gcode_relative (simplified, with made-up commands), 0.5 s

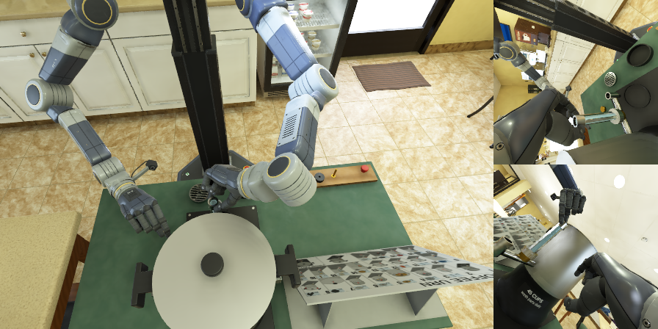R 568 -82 186, 68 41 -61, 39 50 77, 30, tips 15 15 124, 15 78 125, 7 44 74, -10 40 66, -21 39 59. L 543 58 276, 20 -54 -82, 93 36 -1, 9, tips 16 -30 124, 15 -64 126, 6 -45 62, -10 -42 56, -22 -42 51. Base. Camera 830 113 807, -59 4 -81, 10 100 -2

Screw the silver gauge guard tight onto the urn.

T1 G91 G1 X0.0 Y0.0 Z0.0 A0.0 B0.0 C0.0 S30.2
T2 G91 G1 X0.0 Y0.0 Z0.0 A0.0 B0.0 C0.0 S18.3
T2 M100 (thumb) -0.7 16.1 3.0
T2 M100 (index) -2.1 -19.8 3.8
T2 M100 (middle) 0.0 0.5 3.1
T2 M100 (ring) 0.4 1.6 1.7
T2 M100 (little) -0.4 0.0 2.1
